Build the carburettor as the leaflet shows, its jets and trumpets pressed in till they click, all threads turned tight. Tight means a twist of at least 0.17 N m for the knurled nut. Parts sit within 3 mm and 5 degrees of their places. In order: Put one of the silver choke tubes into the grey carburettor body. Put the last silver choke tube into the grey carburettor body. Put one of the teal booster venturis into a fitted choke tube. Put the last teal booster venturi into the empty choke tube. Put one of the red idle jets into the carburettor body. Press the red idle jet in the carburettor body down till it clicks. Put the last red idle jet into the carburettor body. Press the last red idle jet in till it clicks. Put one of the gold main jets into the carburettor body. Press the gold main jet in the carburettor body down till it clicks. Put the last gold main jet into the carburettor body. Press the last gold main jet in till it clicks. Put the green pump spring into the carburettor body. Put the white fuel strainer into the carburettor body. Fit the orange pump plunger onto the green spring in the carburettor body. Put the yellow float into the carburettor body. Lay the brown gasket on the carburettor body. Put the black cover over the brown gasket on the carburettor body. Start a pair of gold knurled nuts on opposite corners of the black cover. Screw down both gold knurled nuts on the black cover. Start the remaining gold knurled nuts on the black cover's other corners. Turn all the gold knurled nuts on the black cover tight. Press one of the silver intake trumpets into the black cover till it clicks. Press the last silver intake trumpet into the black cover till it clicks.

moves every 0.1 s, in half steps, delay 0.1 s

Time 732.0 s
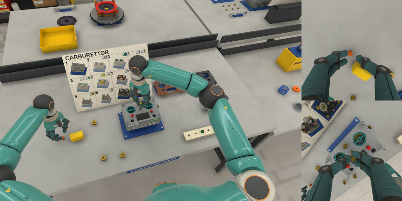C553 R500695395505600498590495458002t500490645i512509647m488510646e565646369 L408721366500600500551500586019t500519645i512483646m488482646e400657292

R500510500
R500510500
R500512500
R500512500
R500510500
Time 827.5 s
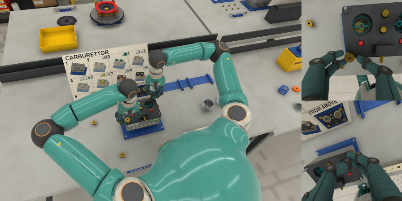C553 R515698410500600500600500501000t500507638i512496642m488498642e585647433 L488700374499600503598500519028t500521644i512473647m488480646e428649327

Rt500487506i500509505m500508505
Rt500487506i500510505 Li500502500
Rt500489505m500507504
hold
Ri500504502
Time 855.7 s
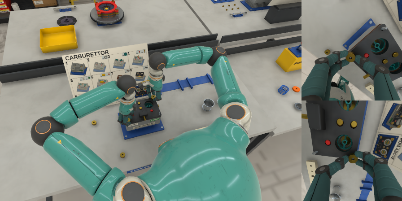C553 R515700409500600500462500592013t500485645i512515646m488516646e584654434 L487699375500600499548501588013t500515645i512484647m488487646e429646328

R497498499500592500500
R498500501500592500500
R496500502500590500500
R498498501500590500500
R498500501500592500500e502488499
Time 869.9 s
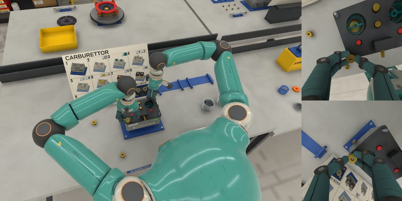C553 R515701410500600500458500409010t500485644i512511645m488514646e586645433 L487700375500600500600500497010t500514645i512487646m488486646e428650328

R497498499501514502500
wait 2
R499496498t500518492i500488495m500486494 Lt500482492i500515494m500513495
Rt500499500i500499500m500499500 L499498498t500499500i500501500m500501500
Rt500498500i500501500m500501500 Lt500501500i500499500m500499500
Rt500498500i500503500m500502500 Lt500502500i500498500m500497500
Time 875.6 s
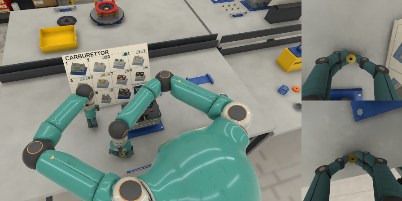C553 R480729345500600500600500508013t500485645i512514647m488516646e525666403 L441728387500600500482500598013t500516645i512485646m488486646e421661315

R504454505500494500500t500511496i500491497m500491497
R514428514500478500500 Lm500511496
R528412527500454500500i500491496 Lt500486494
R537416537500432500500t500513494i500490495m500490496 Li500511496
R540434540500416500500t500514494i500488495m500489496
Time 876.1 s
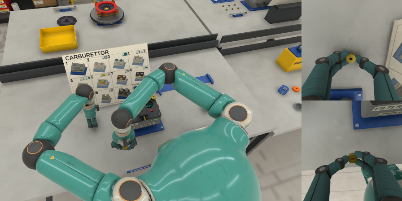C553 R485710350500600500592500540013t500485645i512514646m488516646e530655409 L441728387500600500482500598013t500516645i512485646m488486646e421661315

R537450537499410498500
R533460534499408498500
R530468531502408499500
R529474529502408499500
R529476529499410498500e533492523
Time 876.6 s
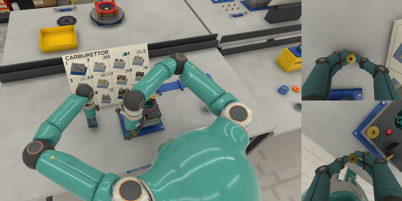C553 R494700359500600500537500593012t500485645i512514646m488515646e538651416 L441728387500600500482500598013t500516645i512485646m488486646e421661315

R529478529499410498500e538472524
R529480529500408500500e536474520
R528482527500408500500e534494521
R529482529501408497500e536488520
R530486531501408497500e540480518
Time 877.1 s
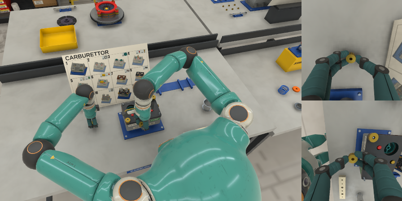C553 R503693367500600500445500584012t500485645i512514646m488515646e550647423 L441728387500600500482500598013t500516645i512485646m488486646e421661315

R530486531499408498500e542488519
R533486532500408500500e542500519
R536488535500408500500e554490521
R540490540501408497500e561490523
R545496546501412497500e566508523
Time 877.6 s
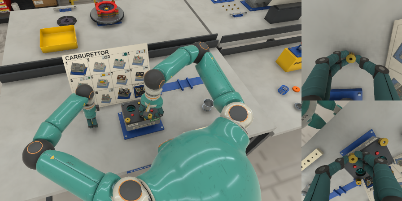C553 R511690376500600500402500520012t500485645i512514646m488515646e560644428 L441728387500600500482500598013t500516645i512485646m488486646e421661315

R552510552499420498500e577526525
R547520546500438500500e570528519
R528528527500464500500e543526510
R511524511502486499500e517514504
R502512504502496499500
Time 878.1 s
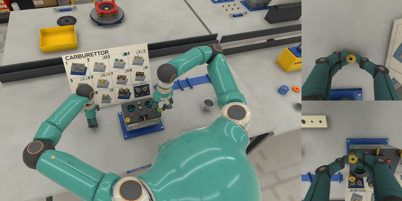C553 R522695386500600500406500465012t500485645i512514646m488515646e578650433 L442728387500600500482500598013t500516645i512485646m488486646e421661315

hold
hold
hold
hold
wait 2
L503472501500498500500
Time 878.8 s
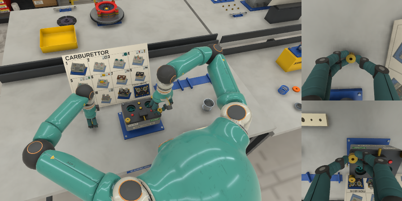C553 R522695386500600500407500464012t500485645i512514646m488515646e578650433 L441728387500600500482500598013t500516645i512485646m488486646e421661315

L507440501501492502500
L522416506501476502500
L537410511500456500500e510454520
L547420515500436500500e515456526
L552436516500422500500e518462529
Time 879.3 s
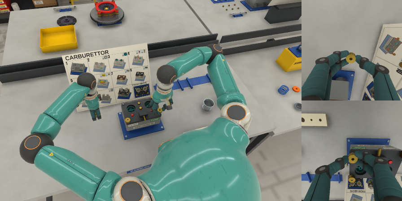C553 R522695386500600500407500465012t500485645i512514646m488515646e578650433 L447709389500600501458499591013t500516645i512485646m488486647e422653317

L549450515500414500500
L544462512498412501500
L542470513500412500500
Ri500489496m500488495 L545474514500414500500
L548476513500414500500
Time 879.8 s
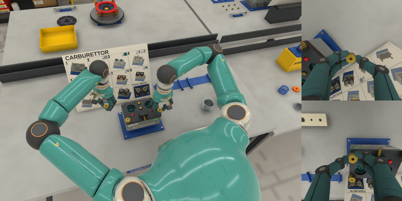C553 R522695386500600500407500465012t500485645i512514646m488515646e578650433 L460697392500600500405500532013t500516645i512485646m488486647e427645324

L551478514500414500500
L559482517500420500500
L563488517500430500500
L549502515500452500500
L530512509500474500500
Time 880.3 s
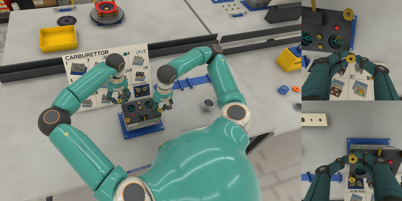C553 R522695386500600500407500465012t500485645i512514646m488515646e578650433 L476693396500600499408500461013t500516645i512485646m488486647e434641333

L512510504500488500500
hold
hold
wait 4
R499502498 L502502499
R501504497498500501500 L502504499503500501500
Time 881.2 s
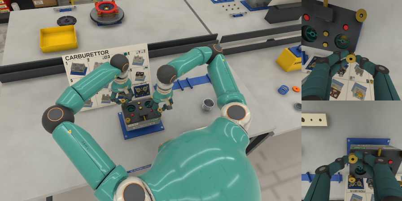C553 R522695386500600500406500465012t500485645i512514646m488515646e578650433 L479695397500600499411500454013t500516645i512485646m488486647e436641336

L500504500
R500504500 L500502500
R500506500 L500504500
R500508500 L500508500
R500508500 L500508500
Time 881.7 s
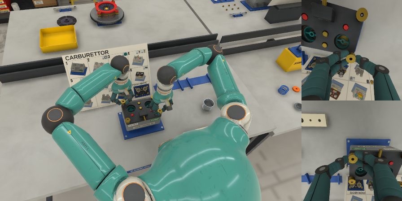C553 R522697386500600500407500465012t500485645i512514646m488515646e579651433 L479696397500600500411500454013t500516645i512485646m488486647e436641335

R500508500 L500508500
R500508500 L500508500
R500508500 L500510500
R500508500 L502510499
R500508500 L502510499
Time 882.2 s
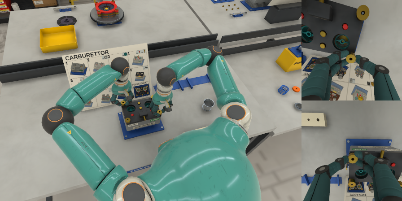C553 R522699386500600500407500465012t500485645i512514646m488515646e579653433 L479698397500600500411500453013t500516645i512485646m488486646e436643335

R500508500 L502508499
Li500510497
L502502499
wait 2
R501502497500548500500 L503502501499548498500
R501500497500596500500 L501500502497598499500
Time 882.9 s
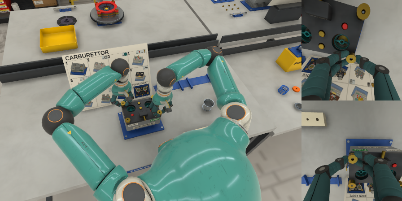C553 R522700386500600500405500469012t500485645i512514646m488515646e579653433 L479699397500600501409500458013t500516645i512486646m488487646e435644335

R501500497500614500500e504484498 L501500502498614501500e502504506
R501502497498616501500 L503500503500616500500
R501502497500614500500 L503500503500616500500
R499502498500614500500e502482499 L503500503498616501500
R499502498500614500500 L503500503498616501500
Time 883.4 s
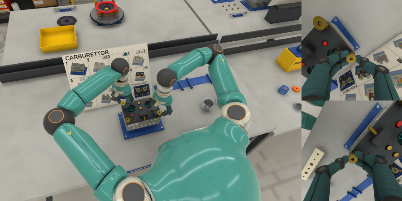C553 R522700386500600500420500560012t500485645i512514646m488515646e579650433 L479699398500600500414500551013t500516645i512486646m488487646e436646336

R501502497500614500500 L504500500500616500500
R499502498500614500500 L504500500500616500500
R499502498500614500500e502484499 L504500500500616500500
R502502499498616501500 L504500500500616500500
R502502499498614501500 L504500498500614500500
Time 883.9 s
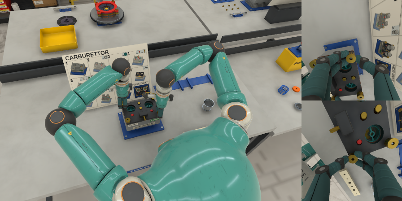C553 R522700386500600500516500599012t500485645i512514646m488515646e579646432 L479699398499600500507500600013t500516645i512486646m488487646e436648337

R502502499500614500500 L504500498498616501500
R502502499500614500500e498482494 L504500498498616501500
R502502499500614500500 L504500498499616498500
R502502499500614500500 L503500497499616498500
R502502499500616500500 L501500497500616500500
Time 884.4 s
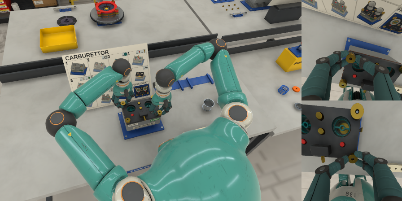C553 R521700386500600500595500531012t500485645i512514646m488515646e580642432 L480699397499600501592501539013t500515645i512485647m488486647e436650337

R502502499500616500500e504486498 L501500497498614501500
R504502498498614501500 L501500497498614501500
R503502497498614501500m500490497 L501500497499616498500
R503502497500614500500e500482496 L499500498497616499500
R501502497500614500500 L499500498496616500500
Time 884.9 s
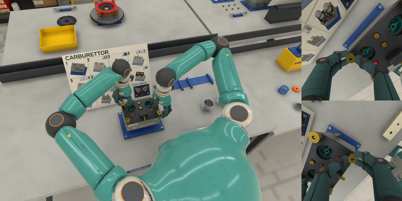C553 R522700387500600500563500422012t500485645i512514646m488514646e581637431 L479699397500600501570501428013t500515645i512485647m488486647e435652336

R503502497500614500500 L500500500497616499500
R503502497500614500500 L500500500499616498500
R503504497500614500500e502482495 L498500501500616500500
R503504497498606501500 L498500501500608500500
R501502497500566500500 L500500500498566501500
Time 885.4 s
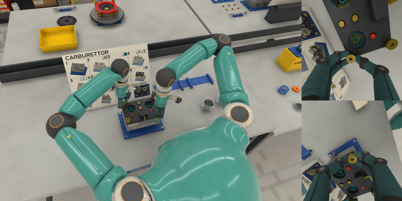C553 R522700387500600500471500404012t500484645i512513646m488514646e581634430 L479699397500600501478500402013t500516645i512486646m488486647e435653336

R501502497500524500500 L500500500498522501500
L500500500500504500500
hold
Rt500511496i500493498m500493498 Lt500489496i500508497m500508497
R500502500500496500500t500504499i500498499m500498499 L500500500500498500500t500496499i500503499m500503499
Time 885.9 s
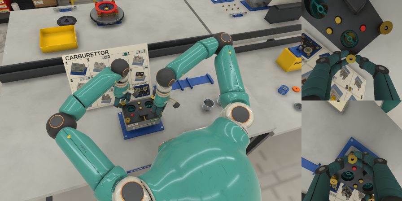C553 R522700387500600500444500417012t500484645i512513646m488514646e582633430 L479699397500600501450500413013t500516645i512486646m488486647e435653336

R500500500500492500500t500499500i500501500m500501500 L500500500500492500500t500501500i500499500m500499500
R500500500500478500500t500498500i500502500m500502500 L502500499500478500500t500502500i500498500m500498500
R500500500499456498500t500497500i500503500m500503500 L502500499500458500500t500503500i500497500m500497500
R498498501499426498500t500496500i500504500m500504500 L502498499500426500500t500504500i500496500m500496500
R498498501500400500500t500495500i500506500m500506500e497508503 L502496499500400500500t500505500i500494500m500493500e503486501
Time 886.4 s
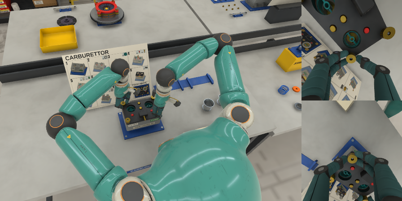C553 R522700387500600500459500409018t500482646i512516646m488517646e582634430 L479699397500600501466501406018t500518645i512484647m488484647e435653336

R498498501500388500500m500504500 L503496501500388500500t500503500m500495500
R497498499500386500500 L503498501500386500500i500497500
R497500499500386500500 L503500501500386500500
R498500501500386500500e494512500 L501498502503384501500
R499500498499386498500 L501500502503384501500
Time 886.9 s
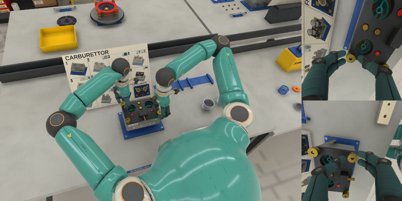C553 R521699387500600500557500418028t500477646i512522646m488522646e581638431 L480699397500600500563500423028t500523646i512478647m488478647e436651337

R499498498499386498500 L501500502500386500500
R499498498500386500500e496512502 L501498502500386500500
R499500498500386500500 L499500503500384500500
R499502498500386500500 L499500503501384502500
R500502500500388500500e499512503 L498502501501386502500e503488501
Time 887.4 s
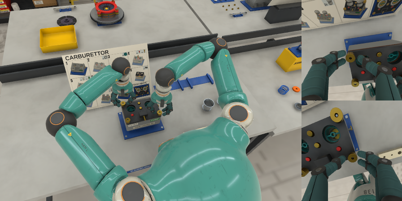C553 R521699386500600500599500513028t500477646i512522646m488522646e580641432 L480698398500600500598500521028t500523646i512478647m488478647e436649337

R502500499500386500500 L500500500502386499500
R501500497500386500500 L500498500502386499500
R501500497499386498500 L498500501500386500500
R502500499499386498500e498508501 L498500501500384500500
R503500501500386500500 L498500501500384500500
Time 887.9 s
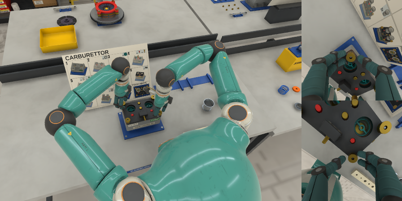C553 R521699386500600500535500594028t500477646i512522646m488522646e579646432 L479698398500600500526500596028t500523646i512478647m488478647e436647337

R503500501500386500500 L498500501501386502500
R503502501500386500500 L497500499501386502500
R501500502500386500500e501512502 L499500498500384500500e500486496
R501500502502386499500 L499500498500384500500
R501500502500386500500 L497500499502386499500
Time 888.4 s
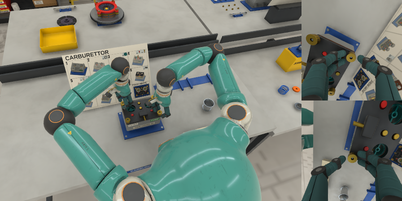C553 R522700386500600500434500575028t500477646i512522646m488522646e579649433 L479698398500600500426500567028t500523646i512478647m488478647e436645336

R501504502499386498500 L499502498502386499500
R501502502500386500500t500505499i500496500m500497500e497510499 L501500497500386500500t500496500i500504500m500505500
R500504500500386500500t500506499m500496500 L501502497500384500500t500495500i500505500m500506500
R501504502500394500500t500505500i500496500 L499504498501392502500t500495500i500505500m500506500
R499502503500434500500t500504500i500496500m500496500 L500502500500434500500t500495500i500505500m500506500
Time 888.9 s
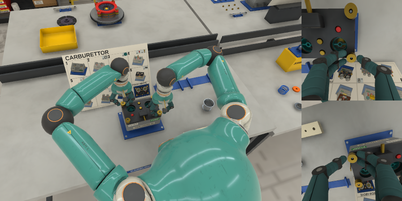C553 R522700386500600499403500476022t500480645i512519646m488520646e579654433 L479699397500600501406500465022t500520646i512480647m488481647e435642335

Rt500499500i500496500m500496500 L500500500500478500500t500495500i500505500m500506500
Ri500495500m500496500 Lt500500499i500502500m500506500
R500500500502500499500i500501500m500496500 Lt500495498i500503499m500504498
Rt500504499i500498499m500499499 Lt500489496i500508497m500508496
Rt500510497i500493497m500494498 Lt500483493i500512495m500512494
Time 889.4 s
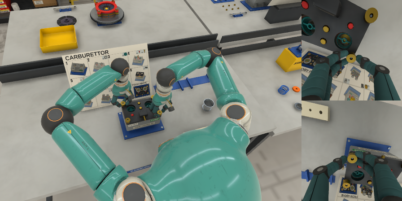C553 R522700386500600500414500449018t500481645i512516647m488516647e578655433 L479699397500600501421500439016t500518646i512484647m488485648e436642335

Rt500512496i500491497m500493497 Lt500483493i500512495m500513495
Ri500491497m500492497 L502500499i500513495m500513495
hold
Ri500491497 Li500512496
R502500499
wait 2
R502502499498546501500 L501500502500546500500
